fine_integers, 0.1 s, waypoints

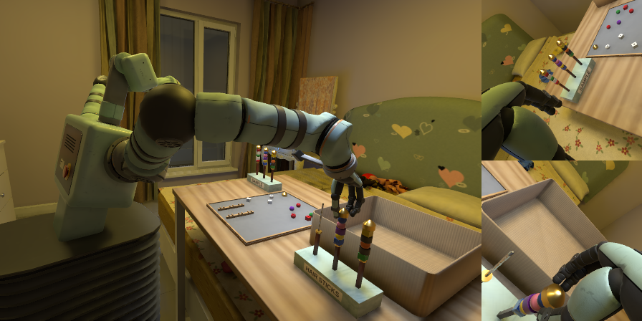R 402 -622 972, -1 0 -100, 97 -22 -1, 30, tips 12 18 104, 17 61 105, 4 61 105. L 530 240 1078, 0 0 -100, -77 64 0, 81, tips 13 10 103, 18 -89 104, 3 -90 105. Base. Camera -140 -858 1209, 66 71 -23, 74 -67 5
40221,-62217,97169,-24486,-19525,68,3022,1245,1806,10444,1736,6073,10536,380,6103,10540,52965,24004,107760,13324,-28435,46,8060,1277,1034,10331,1779,-8904,10426,344,-8953,10525,0,0,0

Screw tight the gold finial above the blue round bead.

40373,-62222,97224,-20707,-23598,3,2381,1245,2206,10444,1736,5673,10536,380,5703,10540,52981,24038,107754,13331,-28440,32,8060,1277,1034,10331,1779,-8904,10426,344,-8953,10525,8,6,-4
